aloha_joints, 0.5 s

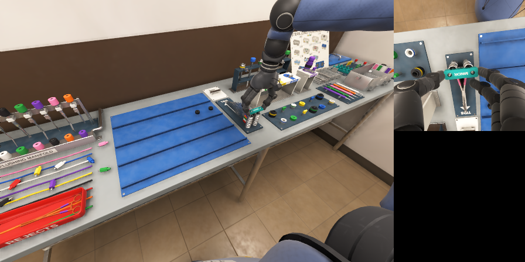R joints 134 60 -129 117 -80 18 50, 642 -432 109, 0 0 -100, -3 100 0, 61, tips 0 -42 176, 15 48 178, -15 34 177. Torso joints 603. Base. Head -14 44. Camera 134 -27 538, 69 -17 -70, -24 -97 0
[2.332, 1.041, -2.252, 2.050, -1.402, 0.311, 0.878, 0.40, 0.000, -0.042, 0.176, 0.015, 0.048, 0.178, -0.015, 0.034, 0.177, 0.603, 0.000, 0.000, 0.000, -0.246, 0.770]

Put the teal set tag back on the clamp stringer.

[2.313, 1.046, -2.253, 2.054, -1.391, 0.293, 0.882, 0.30, 0.000, -0.034, 0.175, 0.015, 0.035, 0.177, -0.015, 0.034, 0.177, 0.603, 0.000, 0.000, 0.000, -0.244, 0.771]
